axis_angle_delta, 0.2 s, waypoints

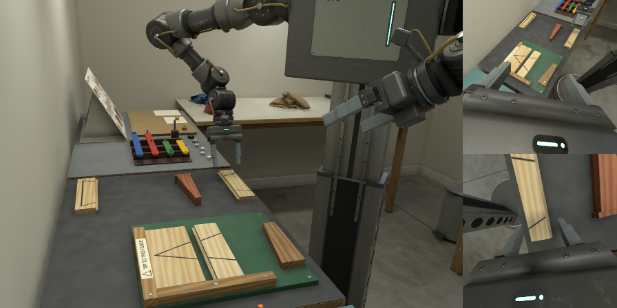R 69 -377 919, 26 27 -93, 71 -70 0, 69. L 479 80 1206, -18 -80 -58, -90 37 -22, 110. Base. Camera 1166 205 1361, -84 -43 -32, -47 88 4

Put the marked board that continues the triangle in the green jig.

right position: -1.3 -0.7 -0.3; rotation: -0.34 -0.22 -0.92 0.1
left position: 0.0 0.0 0.0
base: 0.0 0.0 0.0
